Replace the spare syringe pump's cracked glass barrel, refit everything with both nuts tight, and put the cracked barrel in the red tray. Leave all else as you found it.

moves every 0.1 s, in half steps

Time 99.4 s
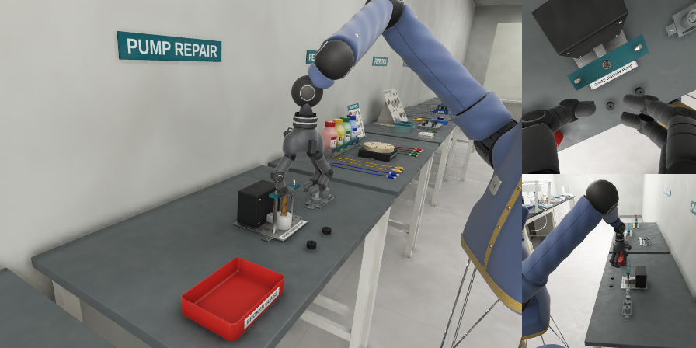C519 R530585469501600500594499534038t500469659i515529660m485529660e597461551

R471468544502598501500e496518533
R472478542504596502500e490522531
R473494538504588502500e485528528
R479508532502574501500e484530526
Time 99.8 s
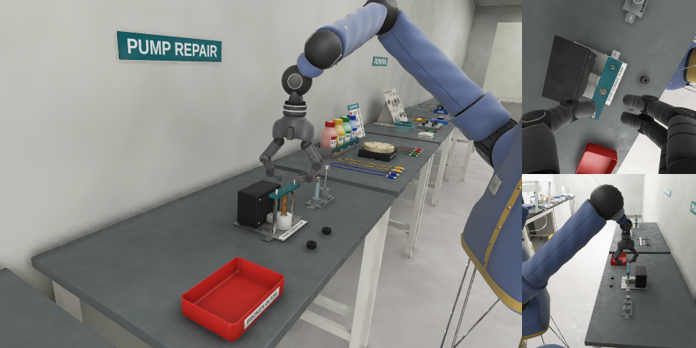C519 R524580479500600500594500467038t500469659i515529660m485529660e596465558

R486522520502548501500
R494522508502522501500
R500514500
hold
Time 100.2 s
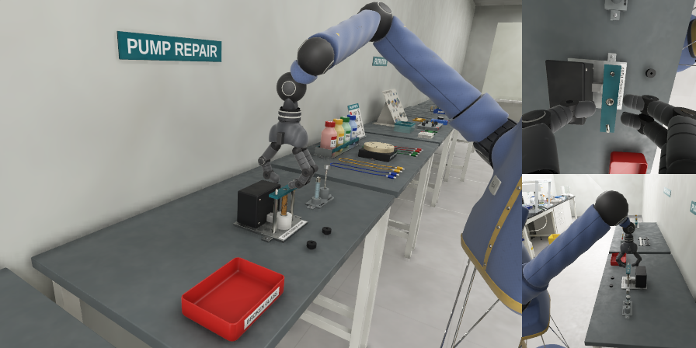C519 R522585482500600501584500446038t500469659i515529660m485529660e593469561

hold
hold
R503506497499502502500
R506514496501504503500
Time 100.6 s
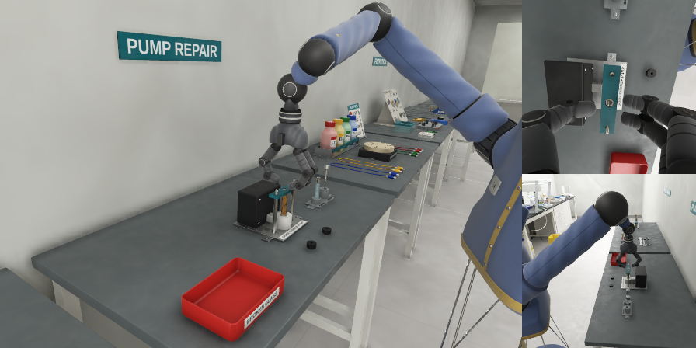C519 R522586482500600501584501445038t500469659i515529660m485529660e593469561

R505522498501504503500
R503526497
R503526497
R501520498
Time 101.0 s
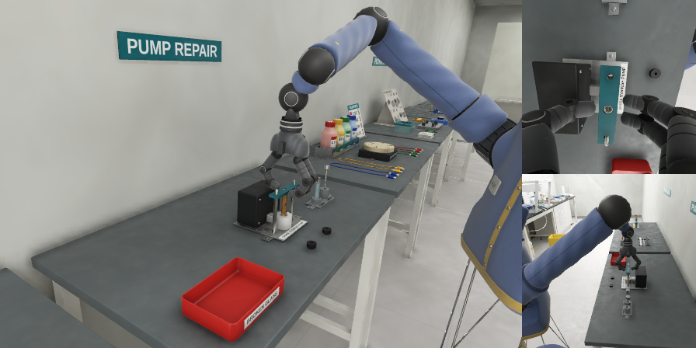C519 R523592482499600501583501444038t500469659i515529660m485529660e591472562

R501510498
hold
hold
Rt500506500i500496500m500496500
Rt500507500i500495500m500495500
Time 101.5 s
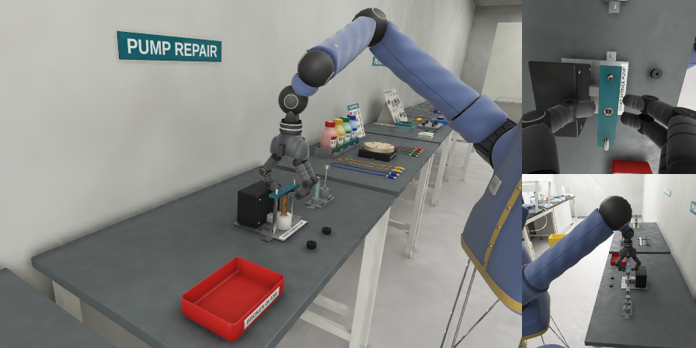C519 R523593482499600501583501444037t500469659i515529660m485529660e590473563

Ri500495500m500495500
Ri500495500m500495500
Rt500502500i500495500m500495500
Rt500497500i500495500m500495500
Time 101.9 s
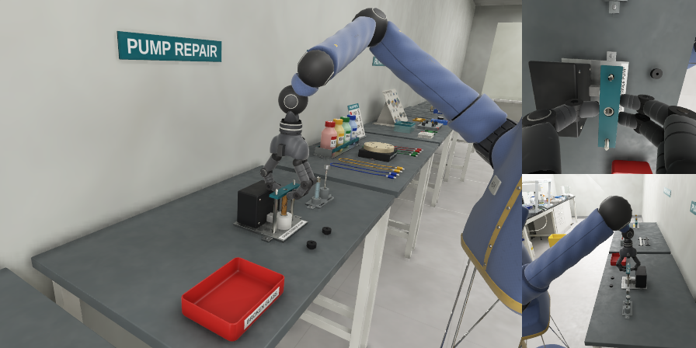C519 R523593482499600501583501444026t500475659i515523660m485523660e590473563

Rt500500499i500499499m500498499
Rt500505496i500496497m500496497
Rt500511494i500494496m500493496
Rt500511494i500492496m500492496
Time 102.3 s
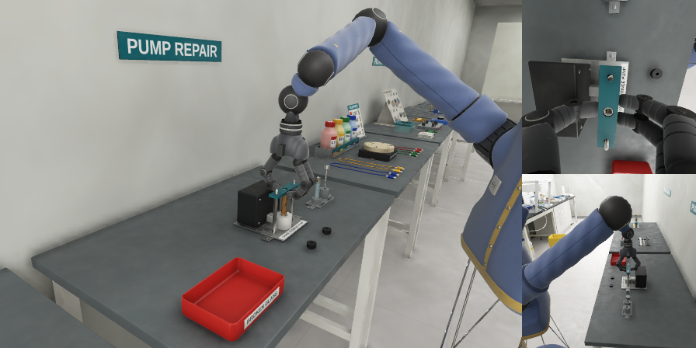C519 R523593482499600501583501444024t500475657i515521659m485521659e590473563

Rt500511496i500491497m500491497
Rm500490496
hold
hold
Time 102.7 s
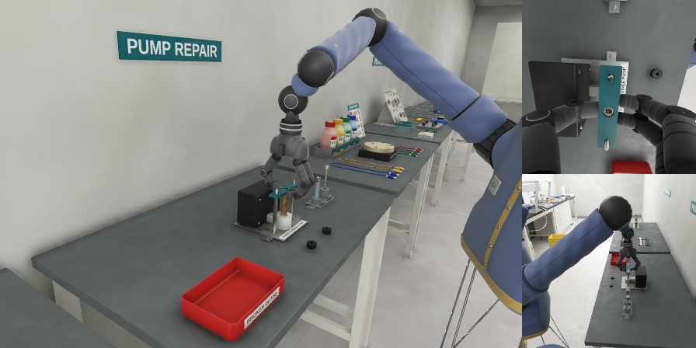C519 R523593482499600501583501444023t500476658i515521660m485521660e590473563

R502484496i500491496
R503470497
R503460497e513480495
R509462495
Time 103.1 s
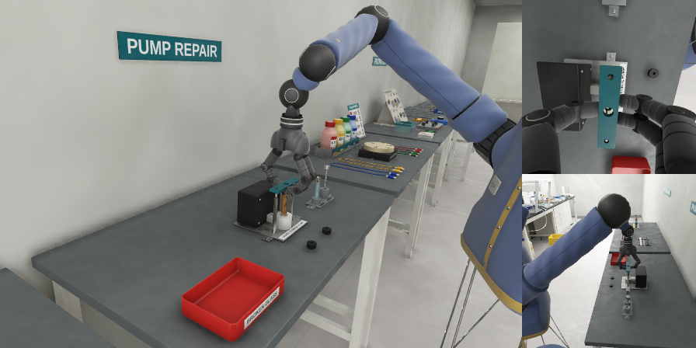C519 R523588482499600501583501444023t500476658i515521660m485521660e592470562

R524476482
R546498468
R565524455498498499500
R576548449e483520499
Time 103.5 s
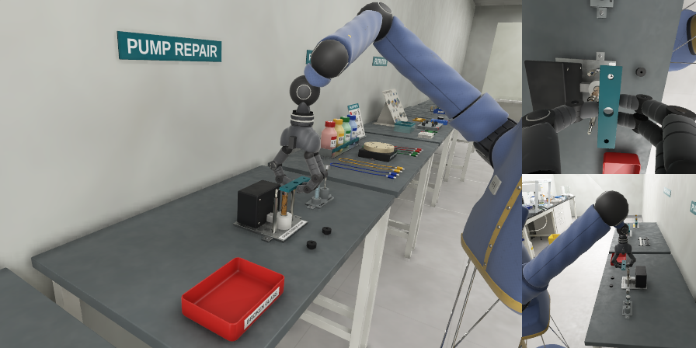C519 R531587476499600501583501445023t500476658i515521660m485521660e593469562

R575566451e475528493
R567576456499500497500e465536490
R553584465e458548492
R536582475e459550492
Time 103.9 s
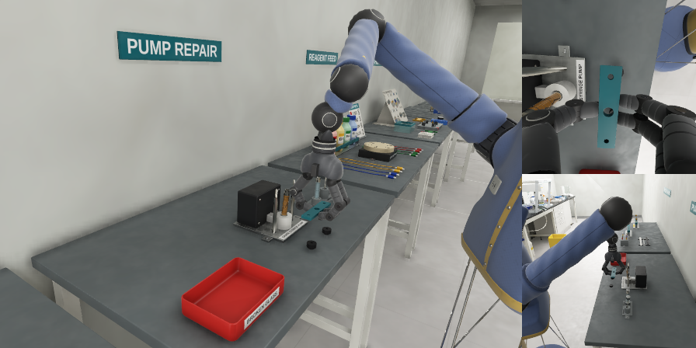C519 R543601468499600500583501445023t500476658i515521660m485521660e587476560

R520568485e469544497
R510542493e480528500
R503518497
hold
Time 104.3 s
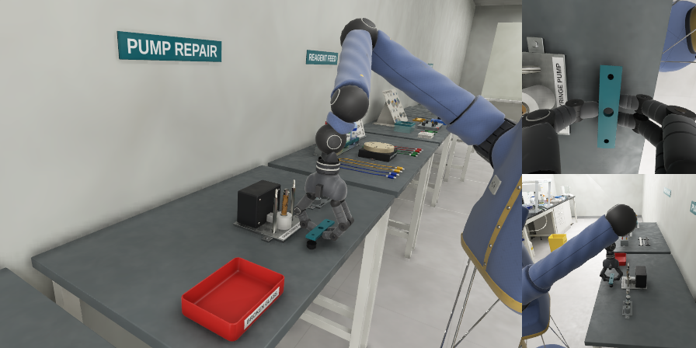C519 R547614465500600500583500445023t500476658i515521660m485521660e582482558

hold
hold
hold
hold
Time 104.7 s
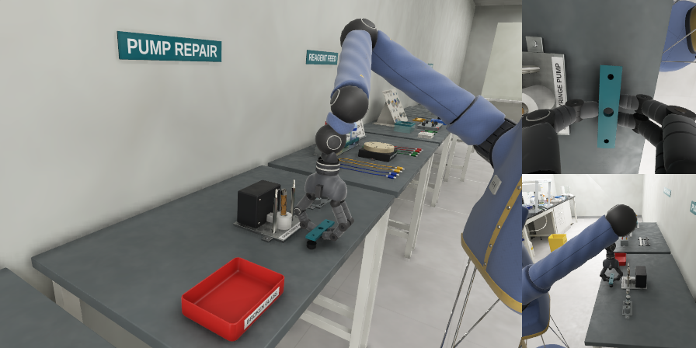C519 R547614465500600500584500445023t500476658i515521660m485521660e582482558

hold
hold
hold
hold
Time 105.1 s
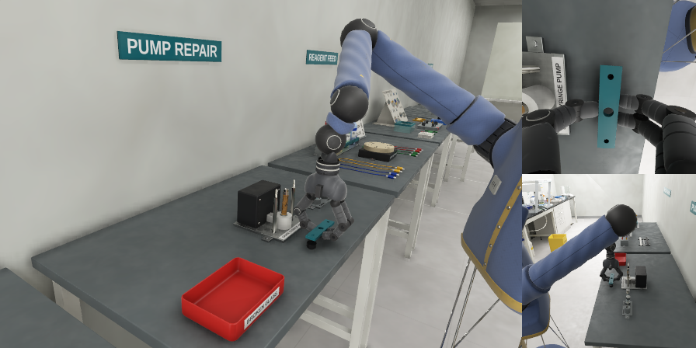C519 R547614465500600500583500445023t500476658i515521660m485521660e582482558

hold
hold
hold
hold
